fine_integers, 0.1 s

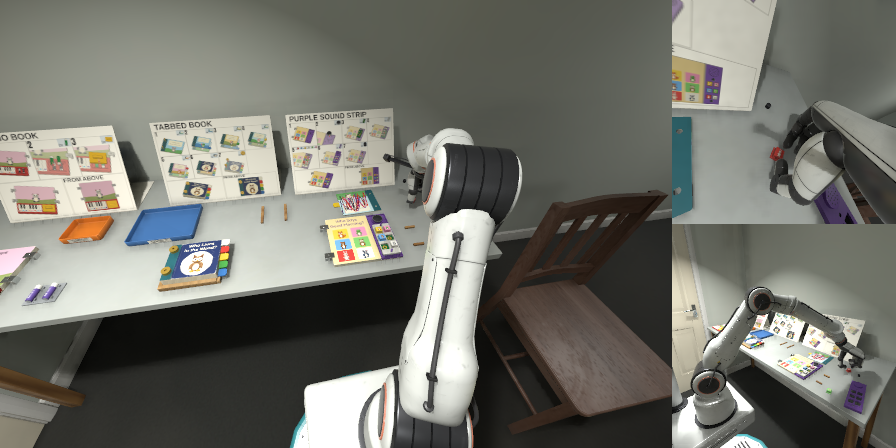R 723 -302 23, 0 0 -100, 73 -68 0, 11, tips 24 44 154, 25 89 156, 9 62 105, -14 57 94, -30 56 84. Base. Camera 22 140 639, 70 -13 -70, -19 -98 0
72252,-30165,2267,28790,12573,-4,1087,2447,4353,15447,2492,8942,15629,921,6197,10535,-1423,5743,9381,-3013,5561,8441,0,0,0

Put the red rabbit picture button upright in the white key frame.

72960,-30644,2061,28785,12422,-93,1048,2453,4357,15447,2433,8883,15596,917,6198,10546,-1429,5749,9384,-3050,5543,8473,9,4,0
